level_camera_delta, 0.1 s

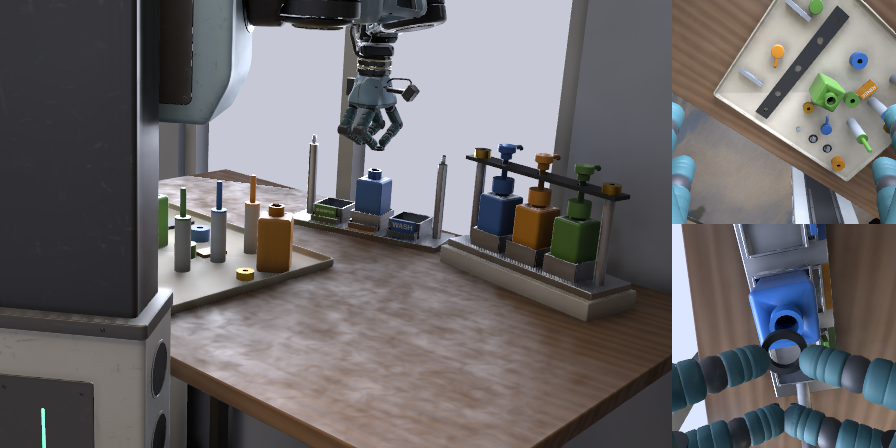R 77 335 1636, 0 100 0, -62 0 -79, 13, tips 19 -14 109, 19 15 108, -19 6 108, -19 -6 108. L -359 116 1524, 0 100 0, 100 0 -9, 112, tips 19 66 131, 19 -66 131, -19 -66 131, -19 66 131. Base. Camera 478, 2 28 96, 100 -6 0

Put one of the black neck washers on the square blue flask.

R500508501499500499487t500502499i500497498m500497498r500503498 L500500500500500500500 B500500500
